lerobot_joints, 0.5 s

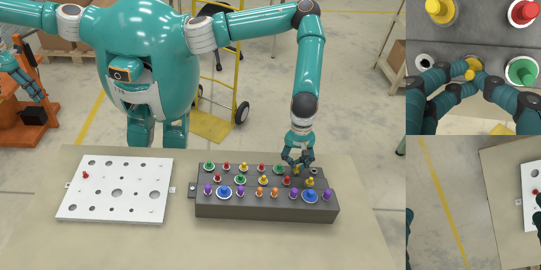R joints 95 93 -61 127 113 -95 -32, 340 -285 277, 0 0 -100, 0 100 0, 126, tips 0 -75 146, 12 74 147, -12 74 147. L joints 103 125 -124 110 -91 57 -77, 252 603 77, 4 11 -99, 17 -98 -10, 0, tips 0 7 144, 12 -13 146, -12 -1 143. Torso joints 470. Base. Camera 960 456 830, -71 -17 -69, -23 97 0
{"right_j1.pos": 95.3, "right_j2.pos": 93.5, "right_j3.pos": -60.9, "right_j4.pos": 127.4, "right_j5.pos": 112.7, "right_j6.pos": -94.9, "right_j7.pos": -31.6, "right_grip.pos": 100, "right_thumb_x.pos": 0.0, "right_thumb_y.pos": -74.9, "right_thumb_z.pos": 145.6, "right_index_x.pos": 11.5, "right_index_y.pos": 73.7, "right_index_z.pos": 146.7, "right_middle_x.pos": -11.5, "right_middle_y.pos": 73.7, "right_middle_z.pos": 146.7, "left_j1.pos": 103.0, "left_j2.pos": 124.9, "left_j3.pos": -123.6, "left_j4.pos": 110.2, "left_j5.pos": -90.7, "left_j6.pos": 57.2, "left_j7.pos": -76.7, "left_grip.pos": 0, "left_thumb_x.pos": 0.0, "left_thumb_y.pos": 7.4, "left_thumb_z.pos": 144.3, "left_index_x.pos": 11.5, "left_index_y.pos": -12.9, "left_index_z.pos": 146.5, "left_middle_x.pos": -11.5, "left_middle_y.pos": -1.0, "left_middle_z.pos": 143.5, "t1.pos": 469.8, "forward.pos": 0.0, "left.pos": 0.0, "turn_left.pos": 0.0}

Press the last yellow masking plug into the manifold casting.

{"right_j1.pos": 95.2, "right_j2.pos": 93.4, "right_j3.pos": -61.0, "right_j4.pos": 127.4, "right_j5.pos": 112.7, "right_j6.pos": -94.9, "right_j7.pos": -31.6, "right_grip.pos": 100, "right_thumb_x.pos": 0.0, "right_thumb_y.pos": -74.9, "right_thumb_z.pos": 145.6, "right_index_x.pos": 11.5, "right_index_y.pos": 73.6, "right_index_z.pos": 146.8, "right_middle_x.pos": -11.5, "right_middle_y.pos": 73.6, "right_middle_z.pos": 146.8, "left_j1.pos": 103.0, "left_j2.pos": 126.5, "left_j3.pos": -120.2, "left_j4.pos": 111.3, "left_j5.pos": -90.2, "left_j6.pos": 60.8, "left_j7.pos": -77.1, "left_grip.pos": 2, "left_thumb_x.pos": 0.0, "left_thumb_y.pos": 9.4, "left_thumb_z.pos": 143.8, "left_index_x.pos": 11.5, "left_index_y.pos": -14.0, "left_index_z.pos": 146.9, "left_middle_x.pos": -11.5, "left_middle_y.pos": -3.0, "left_middle_z.pos": 143.6, "t1.pos": 470.0, "forward.pos": 0.0, "left.pos": -0.1, "turn_left.pos": 0.0}
